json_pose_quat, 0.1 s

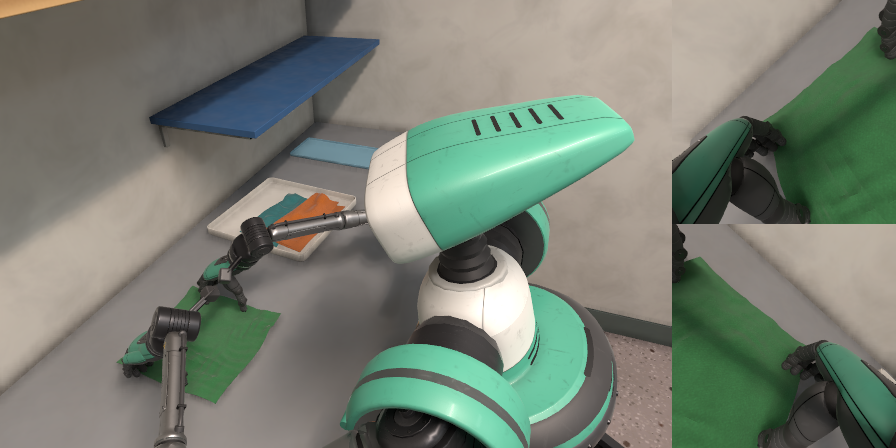R 619 -108 15, 0 1 -100, 100 5 0, 79, tips 15 0 124, 21 94 126, 4 95 125, -12 95 122, -28 96 107. L 620 99 15, 1 -1 -100, -100 8 -1, 79, tips 15 0 125, 21 -94 126, 4 -94 125, -13 -95 122, -27 -95 107. Base. Camera 40 514 760, 35 -75 -56, -92 -39 -5
{"right": {"position": [0.619, -0.108, 0.015], "rotation": [0.001, -0.690, -0.724, -0.003], "gripper": 0.079, "thumb": [0.015, 0.000, 0.124], "index": [0.021, 0.094, 0.126], "middle": [0.004, 0.095, 0.125], "ring": [-0.012, 0.095, 0.122], "little": [-0.028, 0.096, 0.107]}, "left": {"position": [0.620, 0.099, 0.015], "rotation": [0.001, -0.678, 0.735, -0.008], "gripper": 0.079, "thumb": [0.015, 0.000, 0.125], "index": [0.021, -0.094, 0.126], "middle": [0.004, -0.094, 0.125], "ring": [-0.013, -0.095, 0.122], "little": [-0.027, -0.095, 0.107]}, "base": [0.000, 0.000, 0.000]}

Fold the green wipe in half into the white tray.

{"right": {"position": [0.616, -0.108, 0.013], "rotation": [0.004, -0.689, -0.725, -0.001], "gripper": 0.067, "thumb": [0.016, 0.015, 0.124], "index": [0.021, 0.089, 0.126], "middle": [0.004, 0.090, 0.125], "ring": [-0.012, 0.090, 0.122], "little": [-0.028, 0.091, 0.109]}, "left": {"position": [0.618, 0.099, 0.013], "rotation": [0.002, -0.677, 0.736, -0.009], "gripper": 0.067, "thumb": [0.015, -0.014, 0.125], "index": [0.021, -0.088, 0.126], "middle": [0.004, -0.090, 0.125], "ring": [-0.013, -0.089, 0.122], "little": [-0.027, -0.090, 0.109]}}
